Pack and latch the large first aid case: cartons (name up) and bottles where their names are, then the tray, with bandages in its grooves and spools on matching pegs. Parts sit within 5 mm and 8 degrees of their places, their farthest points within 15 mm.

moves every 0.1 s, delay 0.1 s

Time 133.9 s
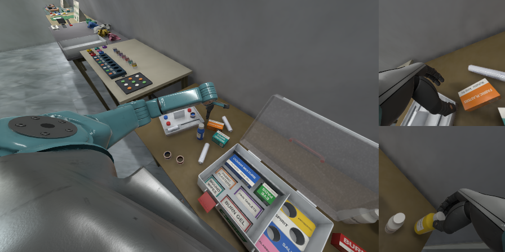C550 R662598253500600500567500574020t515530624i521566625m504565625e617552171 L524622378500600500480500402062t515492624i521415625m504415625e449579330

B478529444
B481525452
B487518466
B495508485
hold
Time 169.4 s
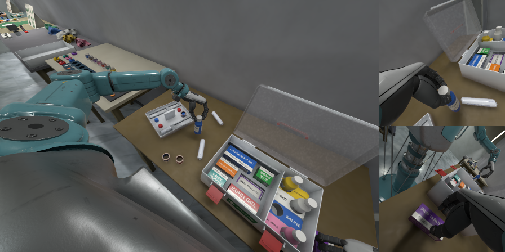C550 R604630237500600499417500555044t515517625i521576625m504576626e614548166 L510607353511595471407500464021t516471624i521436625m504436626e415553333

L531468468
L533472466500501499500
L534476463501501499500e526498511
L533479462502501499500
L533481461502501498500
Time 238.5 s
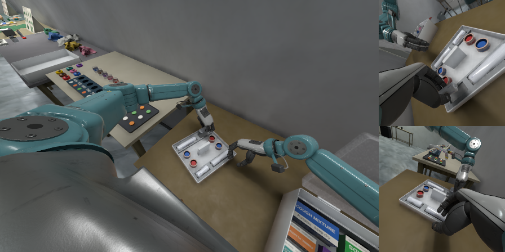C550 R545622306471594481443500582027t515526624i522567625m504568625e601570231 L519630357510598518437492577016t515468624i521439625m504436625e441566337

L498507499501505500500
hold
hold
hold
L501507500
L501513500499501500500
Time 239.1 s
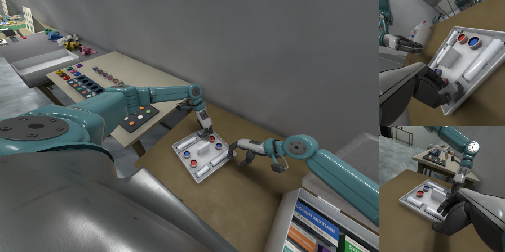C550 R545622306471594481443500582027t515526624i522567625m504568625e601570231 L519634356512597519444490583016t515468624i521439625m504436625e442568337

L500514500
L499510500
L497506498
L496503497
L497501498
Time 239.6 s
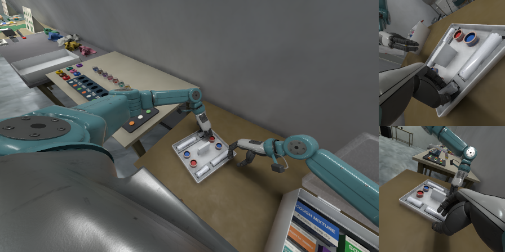C550 R545622306471594481443500582027t515526624i522567625m504568625e601570231 L518639356512598518445491583015t515468624i521439625m504436625e444570336

hold
hold
hold
Lt500501500i500498500m500499500
Lt500504501i500495501m500497501
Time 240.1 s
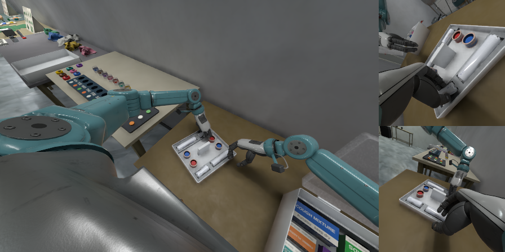C550 R545622306471594481443500582027t515526624i522567625m504568625e601570231 L518640355512598518445491583015t515468624i521440625m504436625e443570335

Lt500506501i500493501m500496501
Li501493501
Li501493501
Lt500503500i501492501
Lt500503500
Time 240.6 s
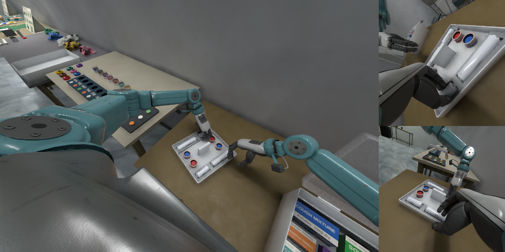C550 R545622306471594481443500582027t515526624i522567625m504568625e601570231 L518639355512598518445491583023t515472624i521435625m504432626e443570336

L499499500t500503500i500494500
L498491498t500503500
L498481498500499500500i500501500
L503473501499496499500t500500501i500503500
L507468505498491499500t500499500i500503500e495486506
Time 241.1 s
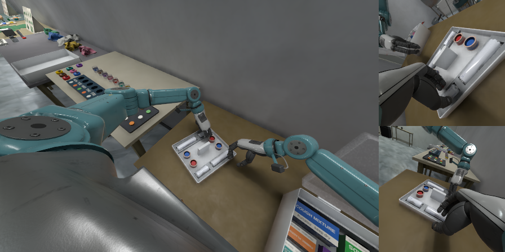C550 R545622306471594481443500582027t515526624i522567625m504568625e601570231 L517635354512598518445491583030t515475624i521429625m504432626e441569336

L511462509497487498500e495484506
L513457511496484496500e495484505
L513455512496482495500
L513457512496482496500
L512460513497482496500
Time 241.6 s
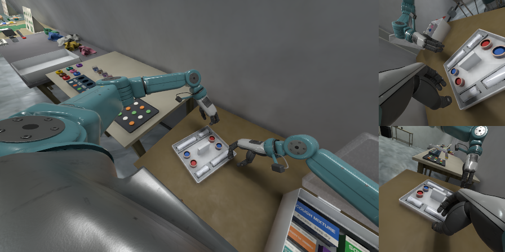C550 R545622306471594481443500582027t515526624i522567625m504568625e601570231 L523615359513598516426499567027t515474624i521432625m504432626e438561339

L512462512497482495500
L512462512497482494500
L512463512498482495500
L513464513498482495500
L513465513498482494500e502486504
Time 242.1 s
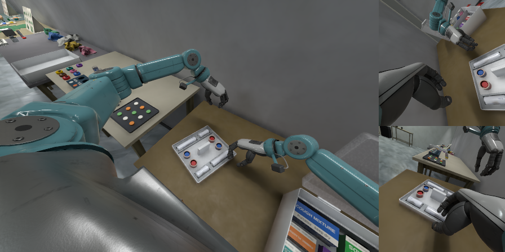C550 R545622306471594481443500582027t515526624i522567625m504568625e601570231 L529594365516598515408509539027t515474624i521432625m504432626e437555340

L514465514499482494500e501486503
L514465515499482494500e504486503
L515464515500482494500
L516465516500482494500
L517464518500482494500
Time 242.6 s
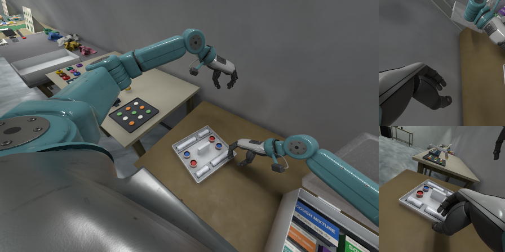C550 R545622306471594481443500582027t515526624i522567625m504568625e601570231 L536577372520596518402519510027t515474624i521432625m504432626e439548342

L519464519501482494500
L520464520501482495500
L520466519501484496500
L517473516501488496500
L512482512501492497500
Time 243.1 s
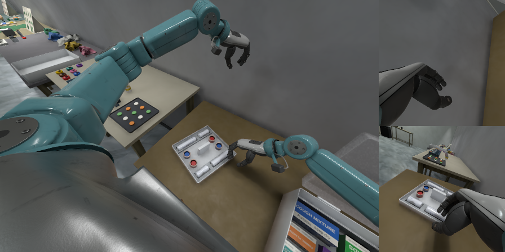C550 R545622306471594481443500582027t515526624i522567625m504568625e601570231 L547556383522594527407529476027t515474624i521432625m504432626e449540343

L506491507501496499500
hold
hold
hold
hold
R494493506
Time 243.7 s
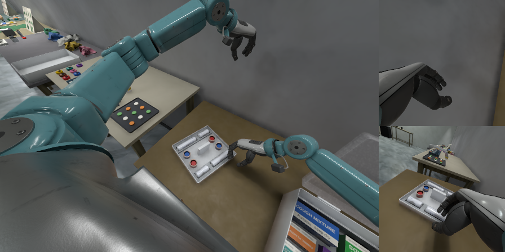C550 R545622306471594481443500582027t515526624i522567625m504568625e601570231 L550551387522593529410531470027t515474624i521432625m504432626e454538343

R487486512 L500500500
R478481520
R471481526
R464486530
R460495531e468494534
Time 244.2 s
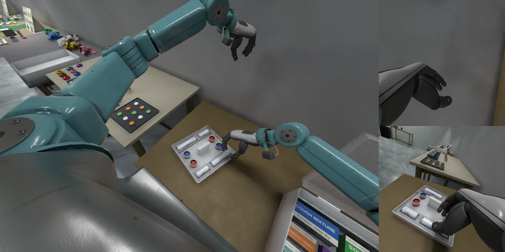C550 R538616312471594481443500582027t515526624i522567625m504568625e596567240 L550551387522593529410531470027t515474624i521432625m504432626e454538343

R461507529e464498530
R465516525e464500525
R474519518e471500518
R483517512e480501511
R492511506e488502505
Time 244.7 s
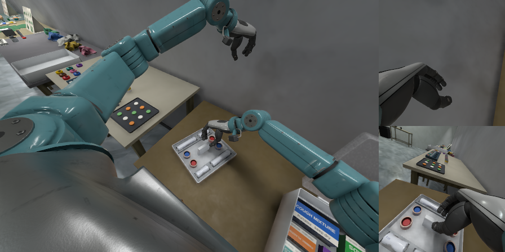C550 R518619328471594480443500582027t515526624i522567625m504568625e578565255 L550551387522593529410531470027t515474624i521432625m504432626e454538343

R497506502e495502501
R499502501e498501500
Re500501500
hold
hold
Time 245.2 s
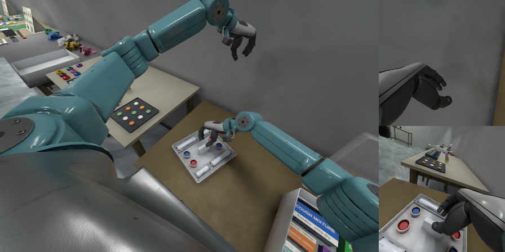C550 R516622330471594481443500582027t515526624i522567625m504568625e575566256 L550551387522593529410531470027t515474624i521432625m504432626e454538343

R501510500
R501520500500501499500
R500523499
R500520500
R500518500
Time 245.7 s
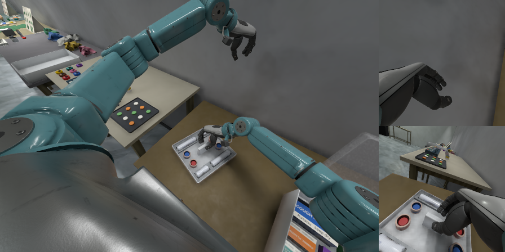C550 R516629329472594481444500583027t515526624i522567625m504568625e573569255 L550551387522593529410531470027t515474624i521432625m504432626e454538343

R500515500
R500509500
hold
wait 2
Rt500506500i500495500m500495500
hold
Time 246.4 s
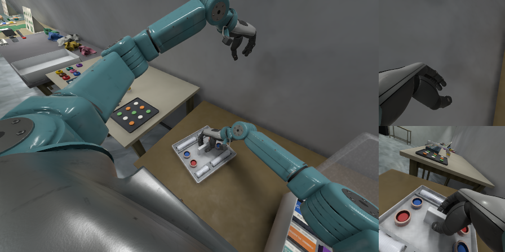C550 R516634329472594481444500583027t515526624i522567625m504568625e569572255 L550551387522593529410531470027t515474624i521432625m504432626e454538343

Rt500505500i500495500m500495500
Rt500505500i500495500m500495500
Rt500504500i500495500m500495500
Rt500499500i500494500m500495500
Rt500501500i499499500m500499500
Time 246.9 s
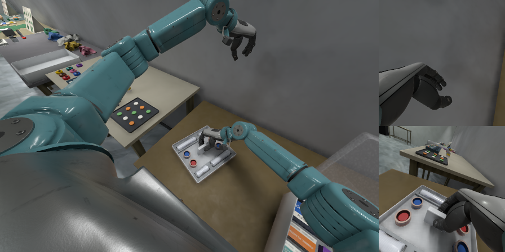C550 R516634329472594481444500583012t515533625i522560626m504560625e570572255 L550551387522593529410531470027t515474624i521432625m504432626e454538343

Rt500508498i499496498m500499499
Rt501516495i499493497m500498498
Rt502519493i499490496m500495497
R500495500t502517494
R501485500i500489496
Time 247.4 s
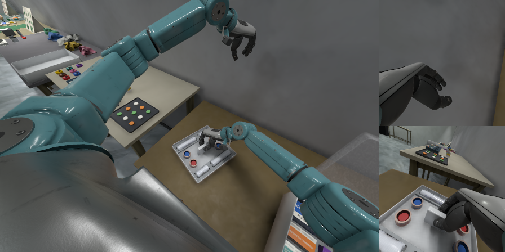C550 R516634329472594481444500583009t515534624i521558625m504559625e570572255 L550551387522593529410531470027t515474624i521432625m504432626e454538343

R506472501500502500500
R514462502500506500500
R522458504501510500500e531475495
R530457506501513500500
R532457508501514499500
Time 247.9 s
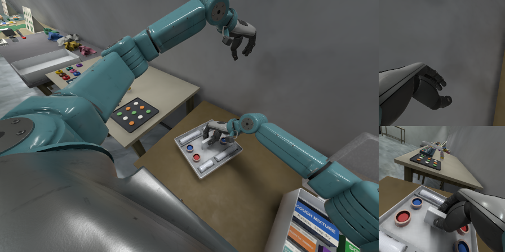C550 R521620330471594484451500587009t515535624i522558625m504559625e580565254 L550551387522593529410531470027t515474624i521432625m504432626e454538343

R529457508501512499500
R521462507501509500500
R514472505
R508482503
hold
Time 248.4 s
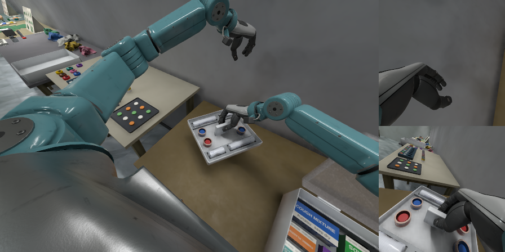C550 R534601334469595491468499595009t515535624i522558625m504559625e590554251 L550551387522593529410531470027t515474624i521432625m504432626e454538343

hold
hold
hold
hold
R499500500
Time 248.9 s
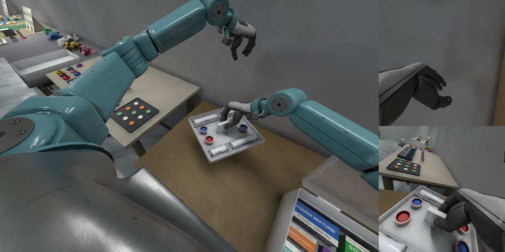C550 R535598334469595491468499595009t515535624i522558625m504559625e590553251 L550551387522593529410531470027t515474624i521432625m504432626e454538343

hold
hold
hold
hold
hold
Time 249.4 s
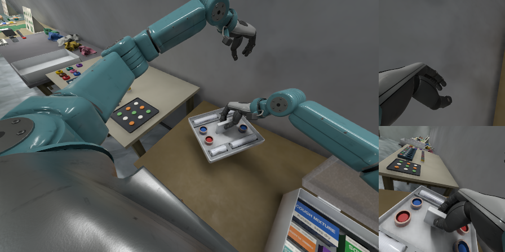C550 R535598334469595491468499595009t515535624i522558625m504559625e590553251 L550551387522593529410531470027t515474624i521432625m504432626e454538343

R500487500
R500476500e504484501
R500474500
R500481499
R500489500
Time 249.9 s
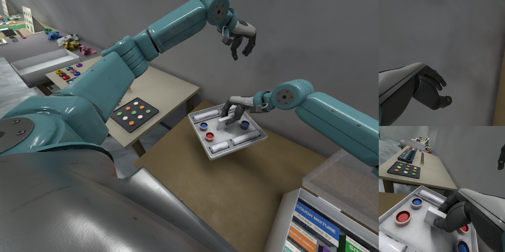C550 R535590334469595491468498595009t515535624i522558625m504559625e591548252 L550551387522593529410531470027t515474624i521432625m504432626e454538343

R500495500
hold
hold
hold
B499500499
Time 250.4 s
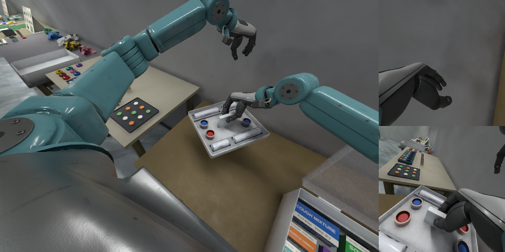C550 R535588334469595491468499595009t515535624i522558625m504559625e591546252 L550550387522593529410531470027t515474624i521432625m504432626e454538343

B494497492
B485492479
B474486464
B464481451
B456477441
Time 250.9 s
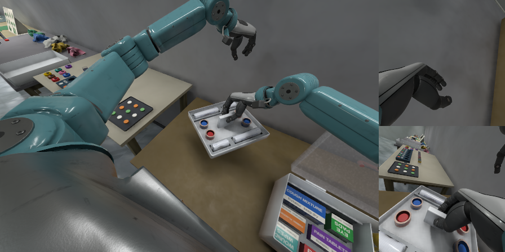C550 R535588334469595491468499595009t515535624i522558625m504559625e591546251 L550551386522593529410531470027t515474624i521432625m504432626e454538343

B451475434
B449475431
B449475431
B452476434
B457479441
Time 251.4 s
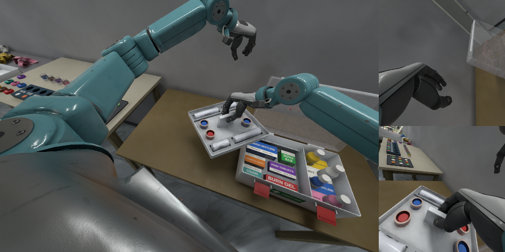C550 R535588334469595491468498595009t515535624i522558625m504559625e590547258 L550550387522593529410531470027t515474624i521432625m504432626e451538346

B465482451
B474486463
B484492478
B494497492
hold
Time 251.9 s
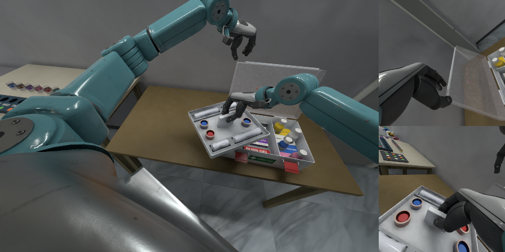C550 R535588334469595491468498595009t515535624i522558625m504559625e591547253 L550550387522593530410531470027t515474624i521432625m504432626e453538344

hold
hold
hold
hold
hold
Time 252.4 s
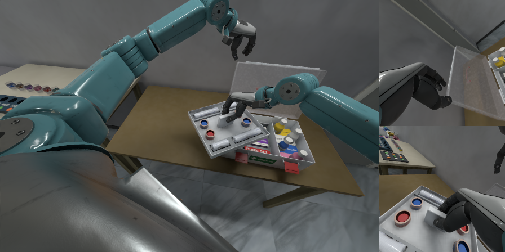C550 R535588334469595491468499595009t515535624i522558625m504559625e591547252 L550550387522593529410531470027t515474624i521432625m504432626e454538344

hold
hold
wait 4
R508496497500502500500 L508495497499496499500t500504500i500496500m500496500
R517493495501505500500 L517491495498492498500t500510500i500490500m500490500
R530490494501509500500 L526492494498487496500t500515500i500486500m500485500
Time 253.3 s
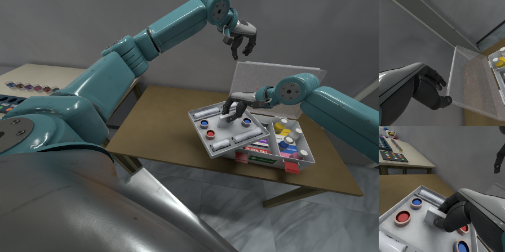C550 R535588334469595491468499595009t515535624i522558625m504559625e592546251 L550550387522593529410531469028t515474624i521432625m504432626e455538343

R538490496501513500500 L530497497498484495500t500515500i500485500m500485500
R542493502501515499500 L527506505498482495500
R543498508501516499500i499488495 L522515513498481495500
R541507514501517499500 L514521520498481494500
R537515517502517499500e502502498 L508522523499481493500
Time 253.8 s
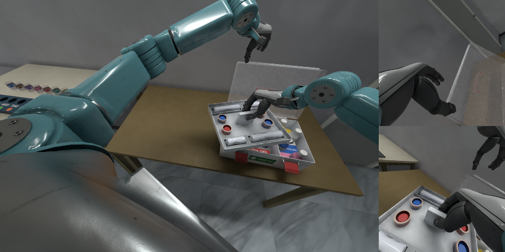C550 R555584334469595500491497600009t515535624i522558625m504559625e601544243 L564551388521593531427536442065t515493624i521413625m504413626e469537341

R532523518502517498500e499504500 L504522524499482494500
R528526517501515498500 L502521524500483494500
R520526512501511499500 L502518521500486495500
R513522508501508499500 L501515517500490497500
R507513504501505499500 L500508510501495498500
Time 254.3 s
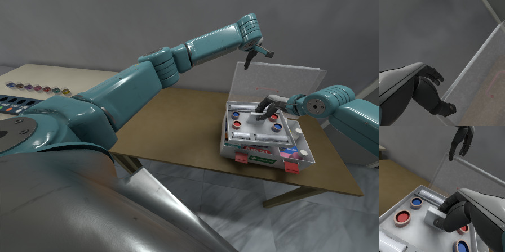C550 R571594342472596510517495598009t515535624i522558625m504559625e600548243 L567561399521591536450541423066t515493624i521413625m504413626e478542338

L499503505501498499500
R501501500
R500500500
hold
hold
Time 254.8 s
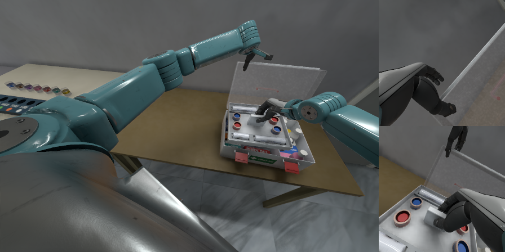C550 R573599344474596512523494597009t515535624i522558625m504559625e599550244 L567564403520591537457542420066t515493624i521413625m504413626e480543337

hold
hold
R500499500
R500498500
hold
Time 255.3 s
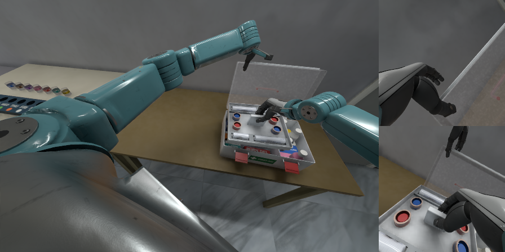C550 R573599344474596512523494597009t515535624i522558625m504559625e599550244 L567564403520591537457542420066t515493624i521413625m504413626e480543337

hold
hold
hold
R501506500500502500500
R501512500500504499500
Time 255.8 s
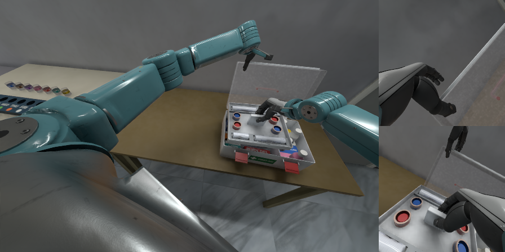C550 R573599344474596512523494597009t515535624i522558625m504559625e599549244 L567564403520591537457542420066t515493624i521413625m504413626e480543337

R501516500
R500515500
R498512499
R496507498
R497507498
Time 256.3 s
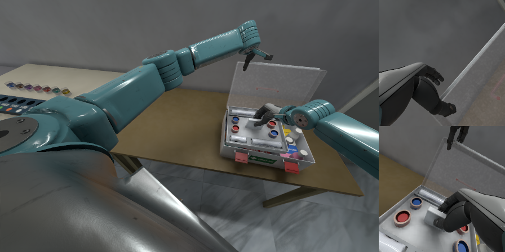C550 R573605344475596513526494596009t515535624i522558625m504559625e598553244 L567564403520591537457542420066t515493624i521413625m504413626e480543337

R500510499499500501500
R501511500
R501511501499500502500
R502515502498500503500
R503519502497500504500e492507505
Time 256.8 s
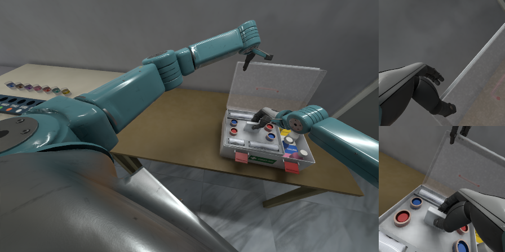C550 R573611344473596512526495596009t515535624i522558625m504559625e597556244 L567564403520591537457542420066t515493624i521413625m504413626e480543337

R503519501498500503500e493507504
R502515501499501502500e495506502
R501509500
hold
hold
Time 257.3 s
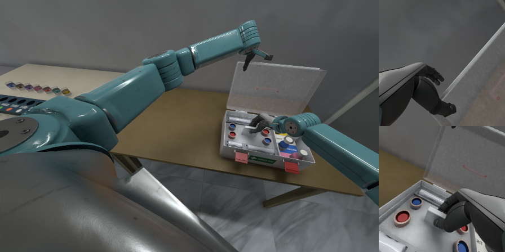C550 R574619344469594509527500596009t515535624i522558625m504559625e594560246 L567564403520591537457542420066t515493624i521413625m504413626e480543337

hold
R500499500
Rt502512496i499491497m501496499
Rt501504499i500497499m500499500
Rt500499500i500501500m500501500
Rt500499500i500501500
Rt500499500i500502500m500502500
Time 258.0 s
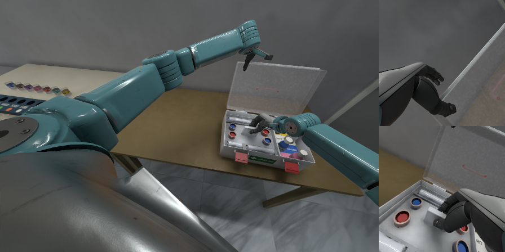C550 R574619344469595509527500596012t515533624i522559625m504560625e594560246 L567564403520591537457542420066t515493624i521413625m504413626e480543337

Rt500498500i500502500m500503500
R500500500t500495500i500506500m500506500
Rt500489500i500511500m500511500
Rt500485500i500515500m500515500
Rt500483500i499517500m500516500
Rt500483500i499518500m500517500
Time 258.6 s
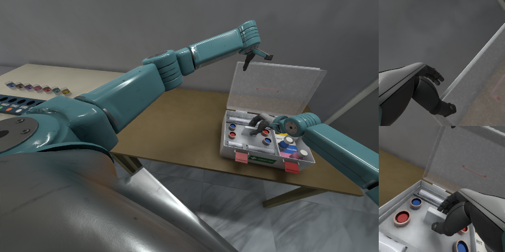C550 R574619344469595509527500596030t515525625i522568625m504570625e594559246 L567564403520591537457542420066t515493624i521413625m504413626e480543337

Rt500482500i500518500m500517500
Rt500482500i500517500m500518500
Rt501487500i500512500
hold
hold
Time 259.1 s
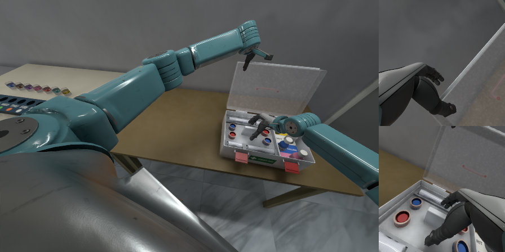C550 R574619344469595509527500596086t515496625i521598626m504598626e594559246 L567564403520591537457542420066t515493624i521413625m504413626e480543337

hold
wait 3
R500498500
R500490500
R500482499
R501479492503500498500
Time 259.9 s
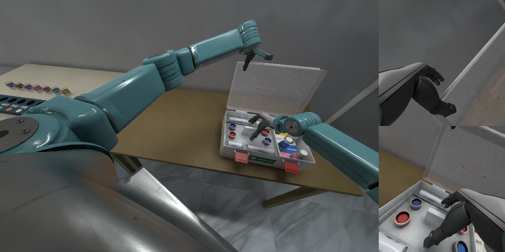C550 R574618344469595509527500596093t515493625i521601626m504601625e594559246 L567564403520591537457542420066t515493624i521413625m504413626e480543337

R501479483507499496500
R502477475511499494500
R502475469513500493500
R503476466514500492500
R504479465515500491500
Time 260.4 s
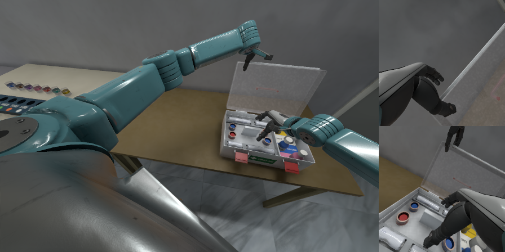C550 R575607337476595520526486595093t515493625i521601626m504601625e606556233 L567564403520591537457542420066t515493624i521413625m504413626e480543337

R505482466516500491500
R506486466516501491500e511514457
R507491465516501491500
R507495465516502491500
R508500465516502492500
